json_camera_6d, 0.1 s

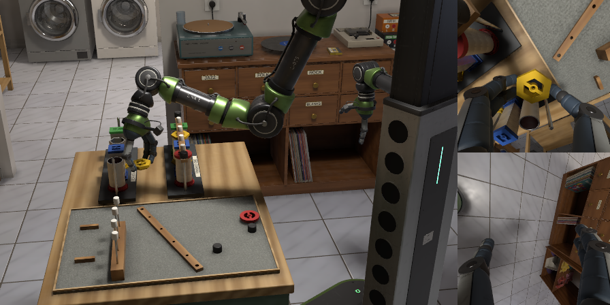R 474 -104 2253, -19 57 80, -34 -80 49, 126, tips 0 -75 146, 12 74 147, -12 74 147. L -255 28 1704, 3 89 45, -52 40 -76, 47, tips 0 32 145, 12 -32 147, -12 -32 147. Base. Camera 1717, -1 -90 -44
{"right": {"position": [0.474, -0.104, 2.253], "rotation": [-0.920, 0.184, -0.346, -0.343, -0.804, 0.486], "gripper": 0.126, "thumb": [0.000, -0.075, 0.146], "index": [0.012, 0.074, 0.147], "middle": [-0.012, 0.074, 0.147]}, "left": {"position": [-0.255, 0.028, 1.704], "rotation": [0.854, 0.209, -0.476, -0.519, 0.395, -0.758], "gripper": 0.047, "thumb": [0.000, 0.032, 0.145], "index": [0.012, -0.032, 0.147], "middle": [-0.012, -0.032, 0.147]}, "base": [0.000, 0.000, 0.000]}

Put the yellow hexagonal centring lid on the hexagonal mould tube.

{"right": {"position": [0.474, -0.104, 2.252], "rotation": [-0.920, 0.184, -0.346, -0.343, -0.804, 0.486], "gripper": 0.126, "thumb": [0.000, -0.075, 0.146], "index": [0.012, 0.074, 0.147], "middle": [-0.012, 0.074, 0.147]}, "left": {"position": [-0.301, -0.016, 1.761], "rotation": [0.774, 0.267, -0.575, -0.633, 0.369, -0.681], "gripper": 0.032, "thumb": [0.000, 0.019, 0.142], "index": [0.012, -0.020, 0.145], "middle": [-0.012, -0.021, 0.145]}, "base": [0.000, 0.000, 0.000]}
